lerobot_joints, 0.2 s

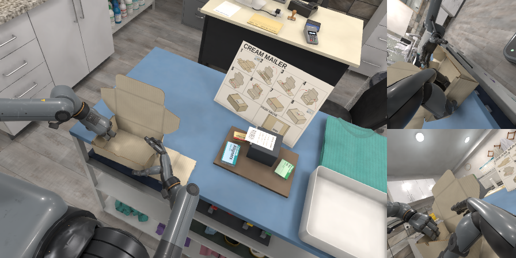R joints -8 12 -3 91 115 -53 -38, 487 -72 940, 7 99 -15, 92 -1 38, 96, tips 17 -17 119, 29 109 122, 6 111 122, -19 114 118. L joints 36 54 -60 106 69 -43 -53, 538 115 907, 34 6 -94, 8 99 9, 11, tips 16 -36 121, 25 -64 124, 6 -62 122, -13 -42 57. Torso joints 787. Base. Camera 15 -315 1767, 62 10 -78, 31 -94 12
{"right_j1.pos": -7.9, "right_j2.pos": 11.6, "right_j3.pos": -3.4, "right_j4.pos": 90.9, "right_j5.pos": 115.3, "right_j6.pos": -52.7, "right_j7.pos": -37.6, "right_grip.pos": 100, "right_thumb_x.pos": 17.0, "right_thumb_y.pos": -17.3, "right_thumb_z.pos": 119.4, "right_index_x.pos": 29.3, "right_index_y.pos": 108.5, "right_index_z.pos": 122.4, "right_middle_x.pos": 5.6, "right_middle_y.pos": 111.1, "right_middle_z.pos": 122.4, "right_ring_x.pos": -18.7, "right_ring_y.pos": 113.6, "right_ring_z.pos": 117.7, "left_j1.pos": 35.7, "left_j2.pos": 54.5, "left_j3.pos": -59.7, "left_j4.pos": 105.8, "left_j5.pos": 69.5, "left_j6.pos": -43.3, "left_j7.pos": -52.7, "left_grip.pos": 11, "left_thumb_x.pos": 16.3, "left_thumb_y.pos": -36.1, "left_thumb_z.pos": 121.2, "left_index_x.pos": 25.1, "left_index_y.pos": -64.0, "left_index_z.pos": 123.7, "left_middle_x.pos": 5.6, "left_middle_y.pos": -62.3, "left_middle_z.pos": 122.3, "left_ring_x.pos": -13.5, "left_ring_y.pos": -42.3, "left_ring_z.pos": 57.3, "t1.pos": 787.3, "forward.pos": 0.0, "left.pos": 0.0, "turn_left.pos": 0.0}

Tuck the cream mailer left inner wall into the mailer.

{"right_j1.pos": -7.8, "right_j2.pos": 11.6, "right_j3.pos": -3.3, "right_j4.pos": 90.7, "right_j5.pos": 115.4, "right_j6.pos": -52.7, "right_j7.pos": -37.4, "right_grip.pos": 100, "right_thumb_x.pos": 17.2, "right_thumb_y.pos": -16.9, "right_thumb_z.pos": 119.6, "right_index_x.pos": 29.4, "right_index_y.pos": 111.4, "right_index_z.pos": 120.9, "right_middle_x.pos": 5.6, "right_middle_y.pos": 111.3, "right_middle_z.pos": 122.3, "right_ring_x.pos": -18.7, "right_ring_y.pos": 112.4, "right_ring_z.pos": 118.2, "left_j1.pos": 35.1, "left_j2.pos": 54.8, "left_j3.pos": -59.1, "left_j4.pos": 105.5, "left_j5.pos": 71.4, "left_j6.pos": -42.1, "left_j7.pos": -54.3, "left_grip.pos": 1, "left_thumb_x.pos": 18.4, "left_thumb_y.pos": -50.2, "left_thumb_z.pos": 116.1, "left_index_x.pos": 24.2, "left_index_y.pos": -54.3, "left_index_z.pos": 120.7, "left_middle_x.pos": 5.6, "left_middle_y.pos": -55.6, "left_middle_z.pos": 119.4, "left_ring_x.pos": -13.5, "left_ring_y.pos": -42.7, "left_ring_z.pos": 56.8, "t1.pos": 787.3, "forward.pos": 0.0, "left.pos": 0.0, "turn_left.pos": 0.0}
